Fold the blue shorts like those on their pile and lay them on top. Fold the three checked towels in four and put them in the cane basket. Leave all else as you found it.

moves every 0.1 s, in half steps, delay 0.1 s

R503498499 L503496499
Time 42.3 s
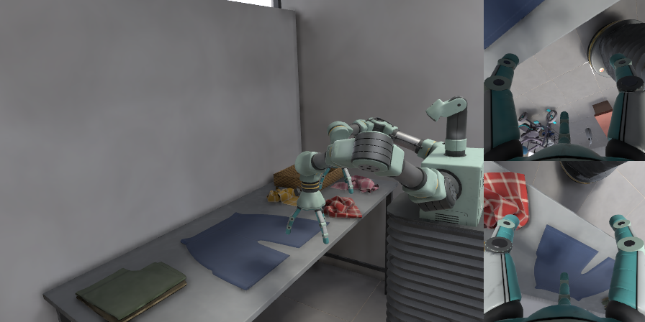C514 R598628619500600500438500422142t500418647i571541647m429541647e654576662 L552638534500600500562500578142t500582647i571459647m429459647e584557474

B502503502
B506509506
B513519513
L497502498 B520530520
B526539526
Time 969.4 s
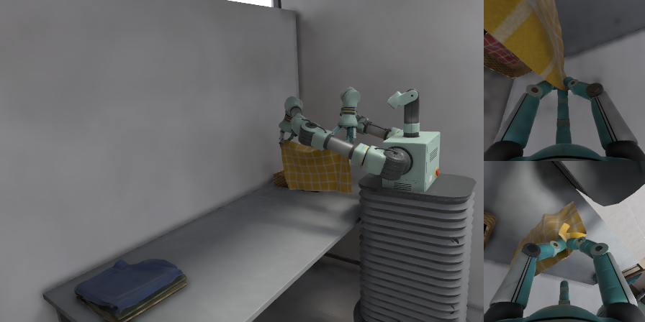C514 R623596677485598485454480414061t500495644i509507645m414549637e650577740 L552596733478587545438523425000t500507648i505493648m495494648e574572642

hold
hold
hold
hold
hold
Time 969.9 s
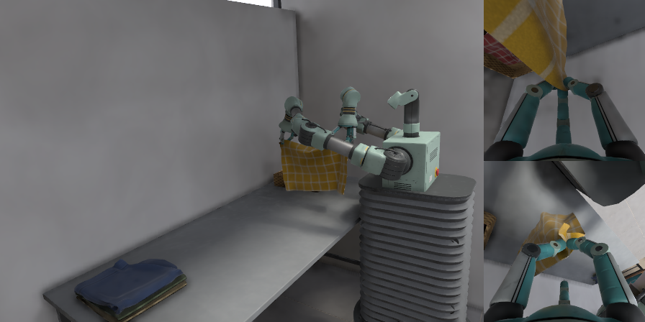C514 R623596677485598485454480414061t500495644i509507645m414549637e650577740 L552596733478587545438523425000t500507648i505493648m495494648e574572642

hold
hold
hold
hold
hold
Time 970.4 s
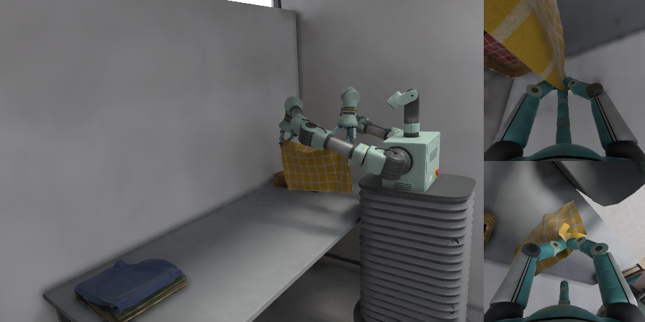C514 R623596677485598485454480414061t500495644i509507645m414549637e650577740 L552596733478587545438523425000t500507648i505493648m495494648e574572642

hold
hold
hold
hold
hold
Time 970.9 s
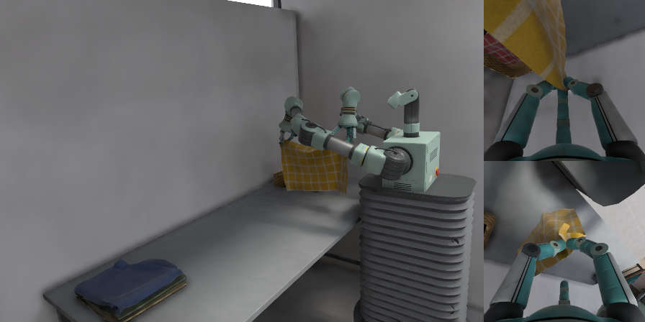C514 R623596677485598485454480414061t500495644i509507645m414549637e650577740 L552596733478587545438523425000t500507648i505493648m495494648e574572642

hold
hold
hold
hold
hold
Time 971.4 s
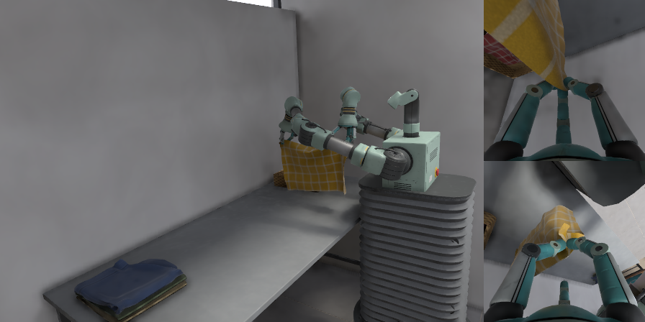C514 R623596677485598485454480414061t500495644i509507645m414549637e650577740 L552596733478587545438523425000t500507648i505493648m495494648e574572642

hold
hold
hold
hold
hold
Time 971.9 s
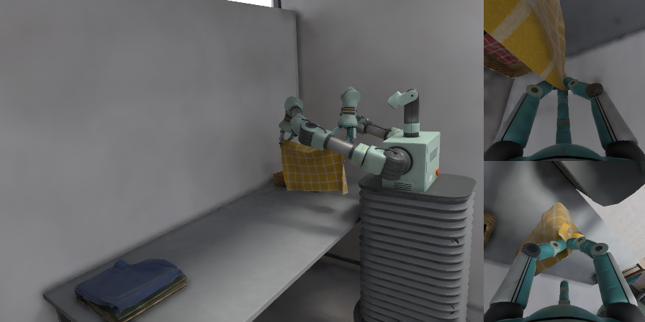C514 R623596677485598485454480414061t500495644i509507645m414549637e650577740 L552596733478587545438523425000t500507648i505493648m495494648e574572642

hold
hold
hold
hold
hold
hold
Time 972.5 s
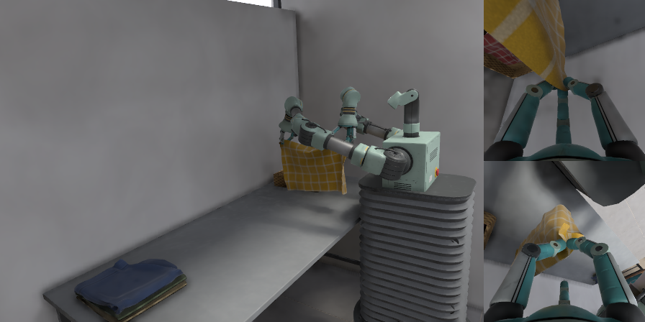C514 R623596677485598485454480414061t500495644i509507645m414549637e650577740 L552596733478587545438523425000t500507648i505493648m495494648e574572642

hold
hold
hold
hold
hold
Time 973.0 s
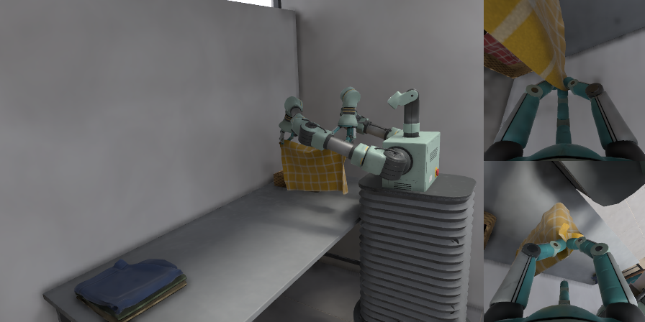C514 R623596677485598485454480414061t500495644i509507645m414549637e650577740 L552596733478587545438523425000t500507648i505493648m495494648e574572642

hold
hold
hold
hold
hold
hold
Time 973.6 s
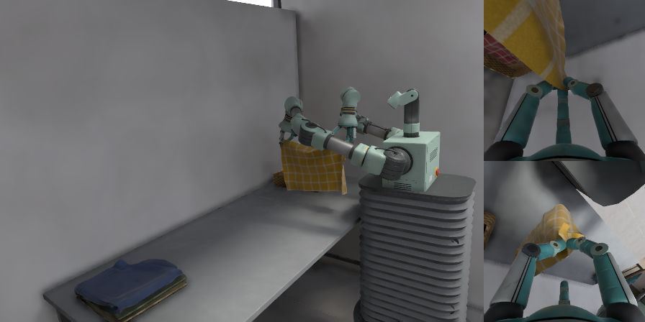C514 R623596677485598485454480414061t500495644i509507645m414549637e650577740 L552596733478587545438523425000t500507648i505493648m495494648e574572642

hold
hold
hold
hold
hold
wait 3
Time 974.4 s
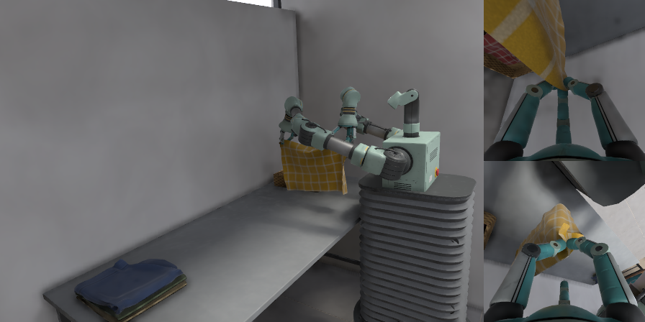C514 R623596677485598485454480414061t500495644i509507645m414549637e650577740 L552596733478587545438523425000t500507648i505493648m495494648e574572642

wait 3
R504500498 L501500498
R505504496 L501502498
R509508494500502500500 L501508498
R511512490 L501510498
R512514489 L500514500
R512514489500502500500 L500514500
R514514490 L500514500500498500500
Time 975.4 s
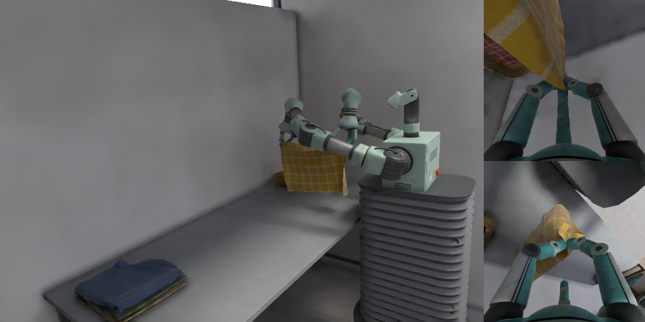C514 R624598676485598485453480414061t500495644i509507645m414549637e649579739 L552598733478587545438523425000t500507648i505493648m495494648e573574642

R514514490500502500500 L500512500
R514514490499502497500 L500514500
R514514490 L500514500502500501500
R511512490499502497500 L498512499
R510510492500502500500 L498508499
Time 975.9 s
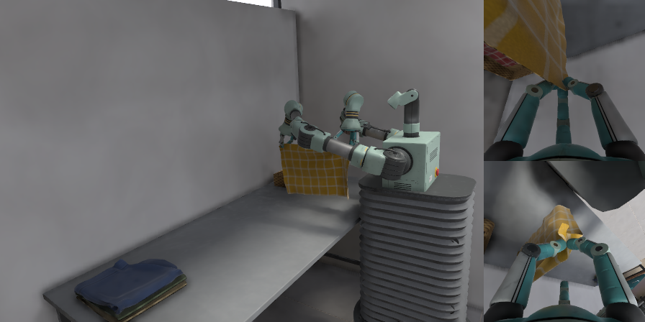C514 R626602674486598485452480415061t500495644i508508645m414549637e648582739 L552602733478587545438523425000t500507648i505493648m495494648e572576641

hold
hold
R504498498 L504498498
hold
hold
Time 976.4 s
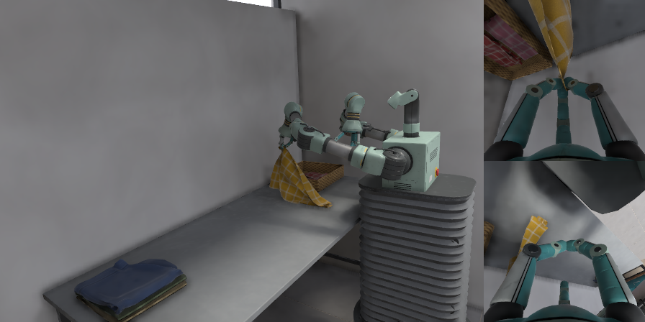C514 R627603673486598485451480415058t500497643i505507644m414549637e647583739 L551603734477586545438523425000t500507648i505493648m495494648e572576641

hold
hold
hold
hold
hold
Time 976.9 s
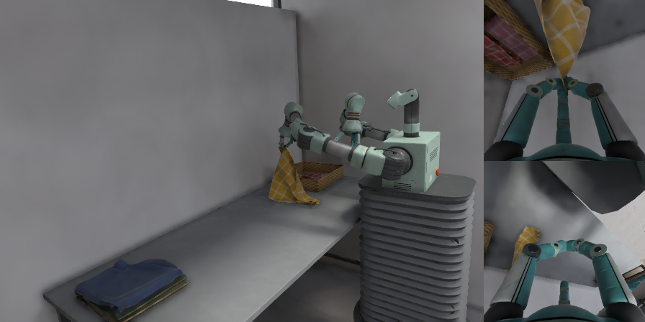C514 R627603673486598485451480415058t500497643i505507644m414549637e647583739 L551603733477586545438523425000t500507648i505493648m495494648e572576641

hold
hold
hold
hold
hold
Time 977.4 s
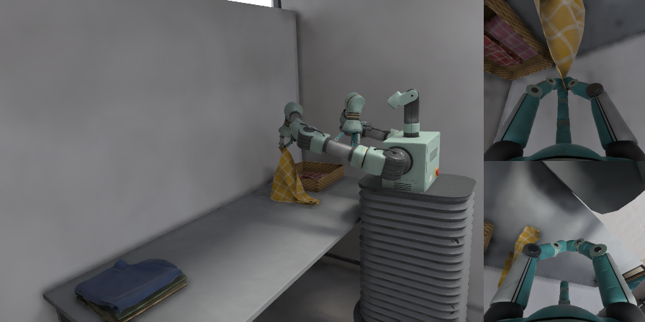C514 R627603673486598485451480415058t500497643i505507644m414549637e647583739 L551603733477586545438523425000t500507648i505493648m495494648e572576641

hold
hold
hold
hold
hold
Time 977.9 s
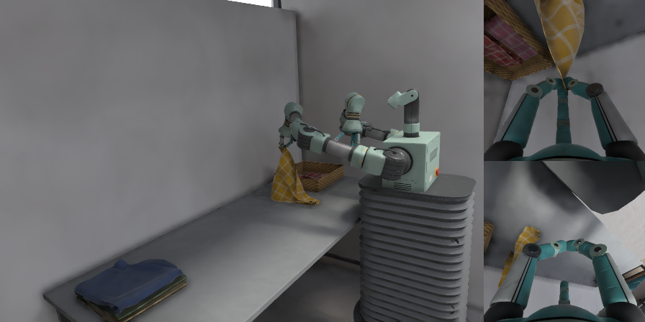C514 R627603673486598485451480415058t500497643i505507644m414549637e647583739 L551603733477586545438523425000t500507648i505493648m495494648e572576641

hold
hold
hold
hold
hold
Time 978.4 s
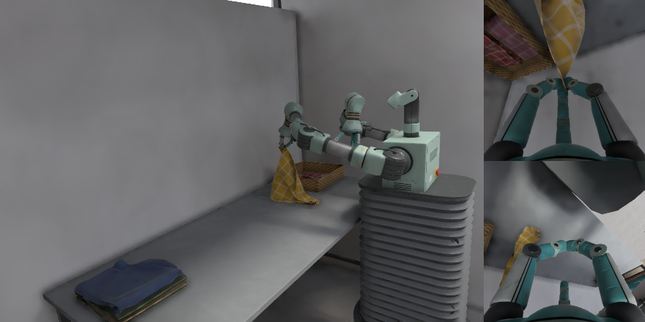C514 R627603673486598485451480415058t500497643i505507644m414549637e647583739 L551603733477586545438523425000t500507648i505493648m495494648e572576641

hold
hold
hold
hold
hold
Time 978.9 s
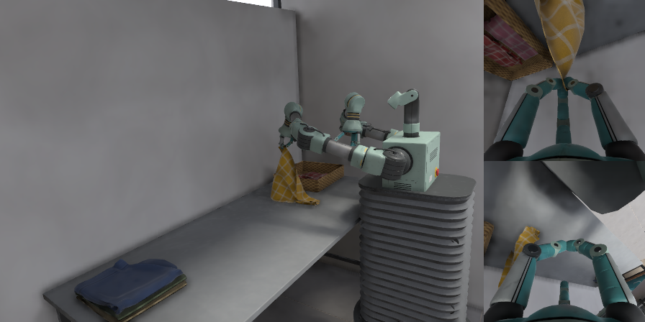C514 R627603673486598485451480415058t500497643i505507644m414549637e647583739 L551603733477586545438523425000t500507648i505493648m495494648e572576641

hold
hold
hold
hold
hold
